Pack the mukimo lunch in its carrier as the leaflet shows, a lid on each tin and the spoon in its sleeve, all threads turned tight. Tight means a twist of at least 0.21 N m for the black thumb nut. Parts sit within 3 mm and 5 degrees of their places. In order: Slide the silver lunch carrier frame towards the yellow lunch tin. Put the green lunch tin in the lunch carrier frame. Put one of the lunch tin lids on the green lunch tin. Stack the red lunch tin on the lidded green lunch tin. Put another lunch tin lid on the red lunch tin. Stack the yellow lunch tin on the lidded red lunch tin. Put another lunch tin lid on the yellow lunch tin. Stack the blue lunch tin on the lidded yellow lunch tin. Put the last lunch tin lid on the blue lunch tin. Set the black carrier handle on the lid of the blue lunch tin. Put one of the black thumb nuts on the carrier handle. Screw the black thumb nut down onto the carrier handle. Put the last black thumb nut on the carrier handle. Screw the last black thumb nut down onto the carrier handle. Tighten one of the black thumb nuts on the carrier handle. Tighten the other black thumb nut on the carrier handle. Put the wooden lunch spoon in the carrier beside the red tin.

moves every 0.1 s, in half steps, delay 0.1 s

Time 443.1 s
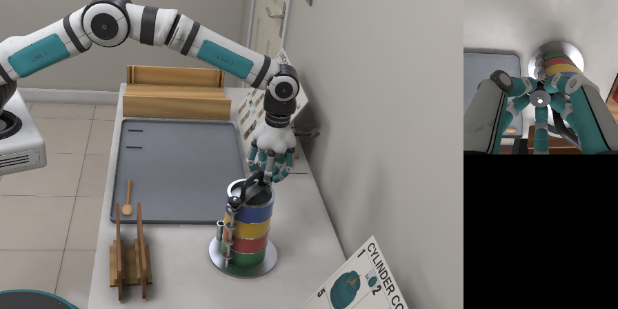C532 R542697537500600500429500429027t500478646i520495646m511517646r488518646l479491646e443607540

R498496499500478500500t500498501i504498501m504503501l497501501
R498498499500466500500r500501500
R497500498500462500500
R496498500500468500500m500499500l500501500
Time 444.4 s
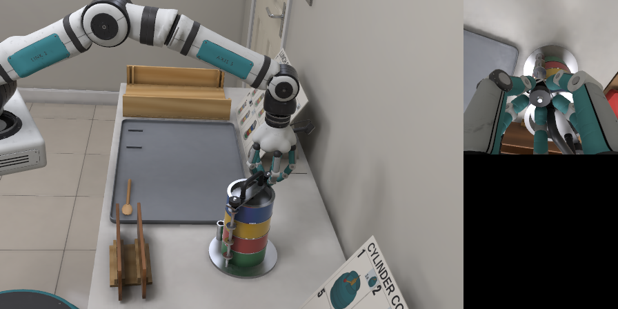C532 R542697537500600500453500412031t500477647i522493647m514519647r486519646l478493647e443607540

Rt500505500i494502499m497496500r503496500l501501499
Rt500500499i499500500m497496500r503496500l501500499
Rt500503498i496501498m498497498r502498499l505501498
Rt500515492i481506489m489485489r511485489l521506489
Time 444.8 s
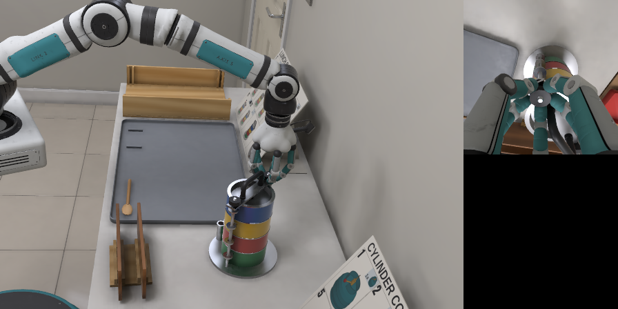C532 R542697537500600500453500412024t500480647i518494647m512516648r488516647l479493647e443607540

Rt500525485i468510476m481475477r519475477l533511476
Rt500529480i463512469m477470470r522470470l538513469
hold
Ri464510470l536514470
R498496499500504500500
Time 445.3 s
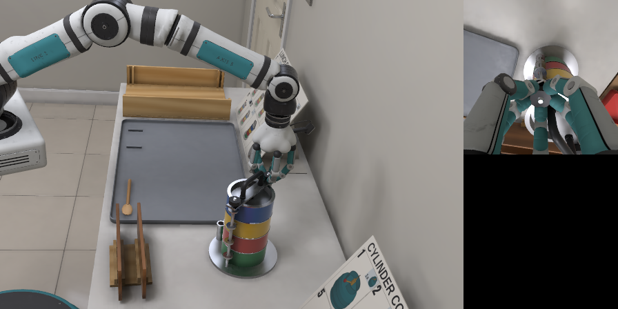C532 R542697537500600500453500412020t500483646i517496646m511514646r489515646l483493646e443607540

R498496499500518500500t500527482
R498496499500532500500
R498496499500538500500
R498496499500534500500m474473470r519468471l536510471
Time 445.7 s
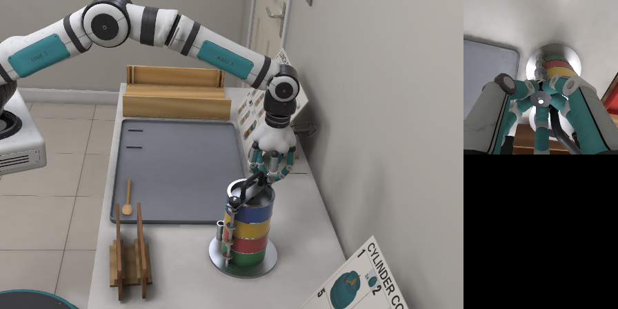C532 R542697537500600500440500420020t500483646i516494646m514512646r492516646l483496646e443607540

R497496498500522500500
Ri465514470m471475471r516466471l536506472
hold
Ri466515470m470477471r515466471l537504471
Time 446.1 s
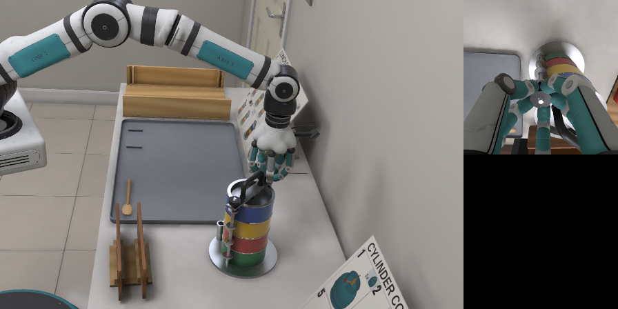C532 R542697537500600500430500429020t500482646i515493646m514511645r493517645l482497646e443607540

hold
Rt501527481i466516470r514465470l538503471
hold
Rt501527481i467517470m469478471l538503471
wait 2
Rt501527481i467517471m468478471r514464470l538503470
hold
Rt501527481i468518471m468479471r513464470
Rt501527481l537506470
Rt501527481m468479471
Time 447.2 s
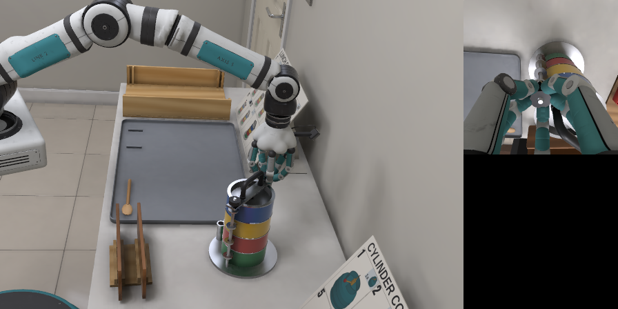C532 R542697537500600500430500428020t500482646i515493646m514512645r492516646l483493646e443607540

Rt501527481r513463470l537507470
Rt502527481m467479471
Rt502527481
Rt502527481r513463469
